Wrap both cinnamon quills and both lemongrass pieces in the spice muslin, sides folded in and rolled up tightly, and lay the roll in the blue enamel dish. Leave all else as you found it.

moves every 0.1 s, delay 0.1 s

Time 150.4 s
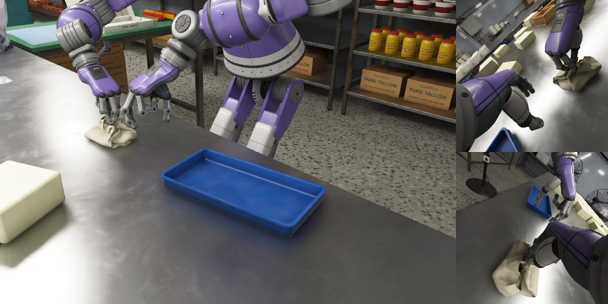C527 R426604497501600499569499427000t517540625i523548625m508549626r490543555e399550586 L455594473499600500591501542058t515490624i524417625m506417625r490460566e545519459

R488503489 Lt500495500i500504500m500504500
R488503489 Lt500498500i500501500m500501500
R489503490 Lt500493500i500503500m500503500r500499499
R492502493 Lt500498500i500501500m500501500r500499500
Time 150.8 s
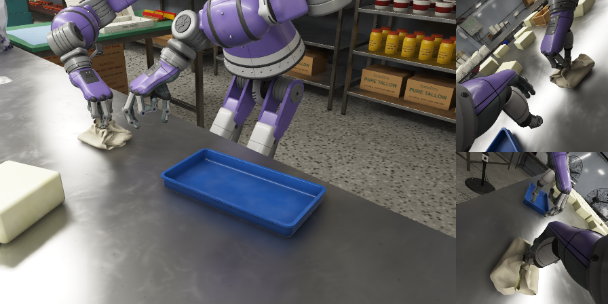C527 R422605493501600500569499427000t517540625i523548625m508549626r490543555e400550582 L455594473499600500591501542050t515486624i524421625m506421625r490460566e545519459

Lt500495500i500503500m500503500r500500499
R503497503 Lt500501500i500501500m500500501r500500501
R509492508 Lt500501500i501500500
R516488515 Li500499500m500499500
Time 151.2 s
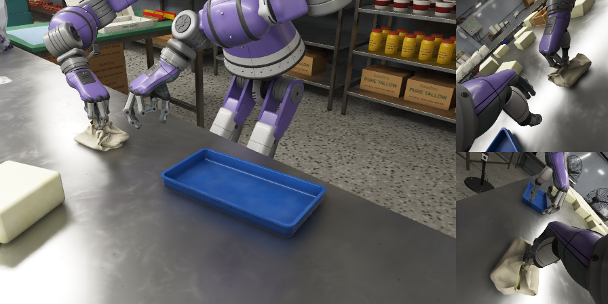C527 R422604493501600499569499427000t517540625i523548625m508549626r490543555e400550582 L455594473499600500591501542046t515484624i524423625m506423626r490460566e545519459

R521487519 L499500500
R524487523 L496499500
R526490525 L490499499500499499500
R526495525e495499519 L476498497501497498500
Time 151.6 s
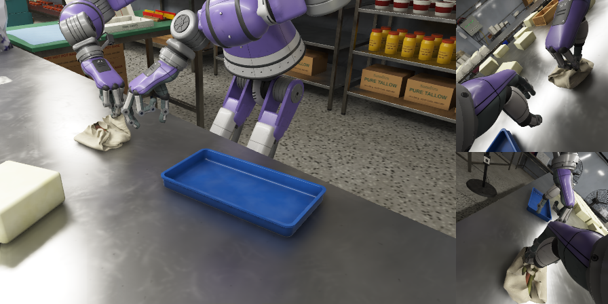C527 R431599502501600499569499427000t517540625i523548625m508549626r490543555e397550590 L454593473500600500590500543047t515484624i524422625m506422625r490459566e543519458

R526502525e497501517 L463497495501495497500
R525509524 L451496494502494496500
R524515522 L447495494502494496500
R520518518 L448495494502494496500e445495506
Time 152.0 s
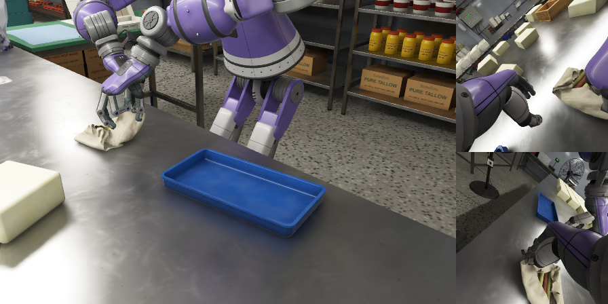C527 R440601510501600499569499427000t517540625i523548625m508549626r490543555e397551595 L439592471504600503587495548047t515484624i524422625m506422625r490459566e529518458

R516519515 L454496494501495497500e451495509
R510516510 L468497495501496498500
R506511506 L482498497
L493500499500499500500
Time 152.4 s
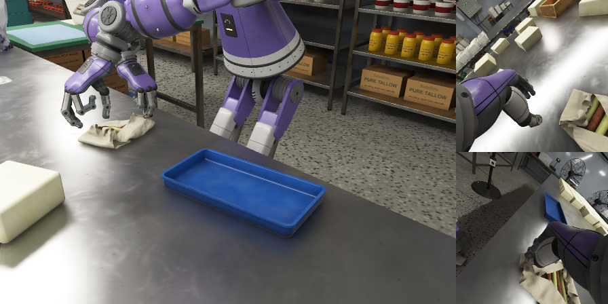C527 R446607516501600499569499427000t516540625i523548625m508547625r490543555e398554599 L422591469508599506584490554047t515484624i524422625m506422625r490459566e510517461

R501502500
hold
hold
hold
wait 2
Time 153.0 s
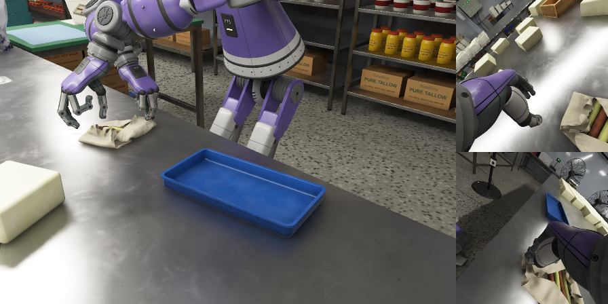C527 R446608516501600499569499427000t516540625i523548625m508547625r490543555e399555600 L421591469508600505584490554047t515484624i524422625m506422625r490459566e508517461

hold
hold
hold
hold
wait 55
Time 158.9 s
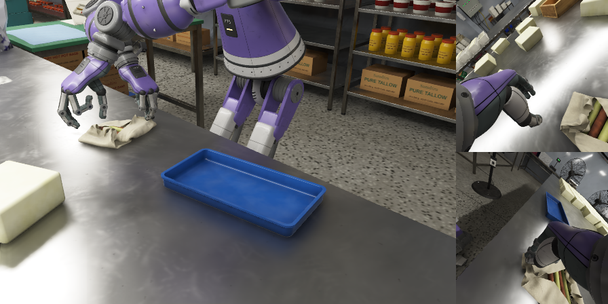C527 R446608516501600499569499427000t516540625i523548625m508547625r490543555e399555600 L421591469508600505584490554047t515484624i524422625m506422625r490459566e508517461

hold
hold
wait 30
L500502503500504500500t500497500i500503500m500503500
L499504508500510501500t500495500i500502500m500502500r500500499
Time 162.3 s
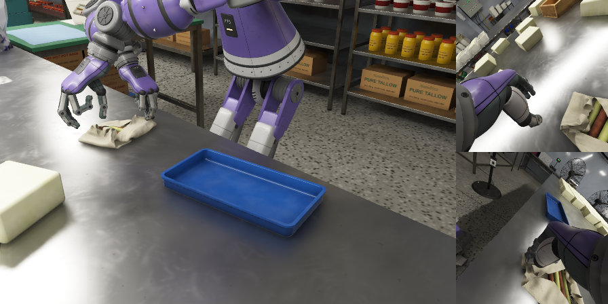C527 R446608516501600499569499427000t516540625i523548625m508547625r490543555e399555600 L421591469508600505584490554047t515484624i524422625m506422625r490459566e508517461

L499506515500518502500t500498500i500502500m500502500
L499508521500525503500t500496500i500502500m500502500
L499510524499529503500t500501500i500501500m500501500e502502499
L498511525500531503500e499500500
